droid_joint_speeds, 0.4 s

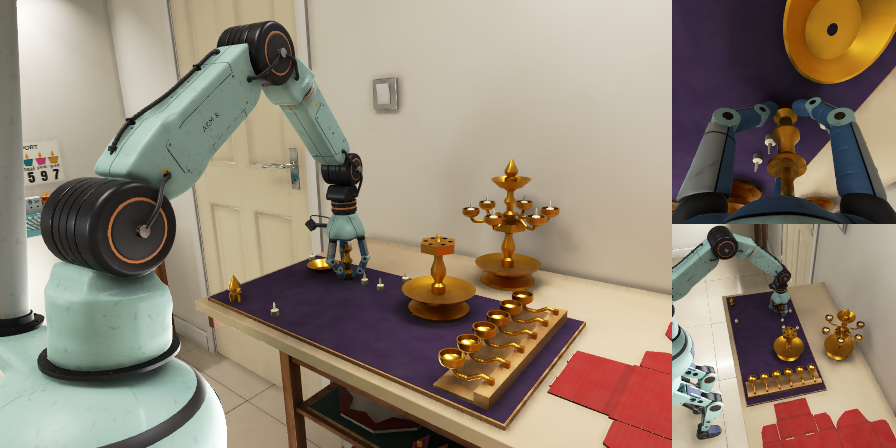R joints -5 39 89 -1 42 21, 533 53 27, 0 0 -100, 97 -25 0, 19, tips 0 -16 145, 17 9 146, -15 9 146. Torso joints 245. Base. Camera -299 -571 418, 76 60 -25, 60 -79 -6

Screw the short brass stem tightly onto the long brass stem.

[0.10, -0.23, 0.05, 0.03, 0.18, -0.73, 0.87, 0.000, 0.000, 0.000, 0.000, 0.000, 0.000, 0.000, 0.000, 0.000, 0.000, 0.000, 0.000, 0.000]
